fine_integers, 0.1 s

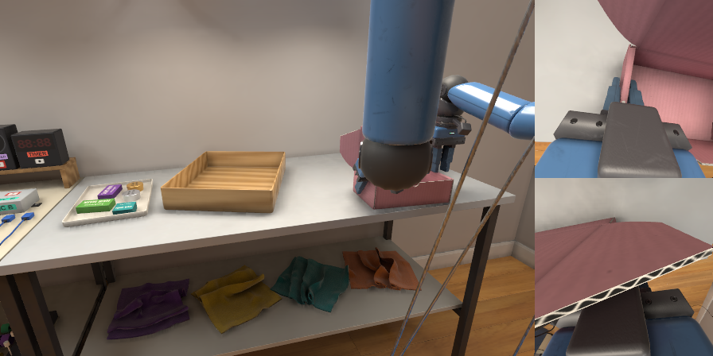R 477 -173 822, 1 1 -100, 0 -100 -1, 24. L 490 56 773, 60 -1 -80, 0 -100 1, 17. Base. Camera -321 458 1121, 93 -13 -34, -15 -99 -3
47650,-17330,82186,-31307,-71,-87,2407,49030,5613,77285,29755,-32,9864,1653,0,0,0

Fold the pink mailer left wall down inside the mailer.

47638,-17476,80845,-31403,-53,6,2438,49338,5306,77031,29663,96,10444,967,1,-2,4
